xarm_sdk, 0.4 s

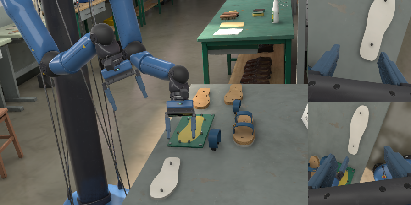R 594 21 274, 30 17 -94, -22 -94 -24, 94. L 590 196 93, 50 -31 -81, -47 -88 4, 78. Base. Camera 1748 -392 741, -85 37 -37, 43 90 -10
right.set_servo_cartesian([593.5, 20.7, 273.9, -165.7, -14.1, -16.9])
right.set_gripper_position(850)
left.set_servo_cartesian([589.9, 195.8, 93.4, 177.0, -36.2, -26.5])
left.set_gripper_position(705)
base.move(0.0, 0.0, 0.0)

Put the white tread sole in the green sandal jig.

right.set_servo_cartesian([593.4, 21.0, 273.9, -165.7, -14.1, -16.9])
left.set_servo_cartesian([638.1, 124.9, 65.7, 179.4, -42.0, -35.5])
base.move(-0.1, 0.1, 0.0)
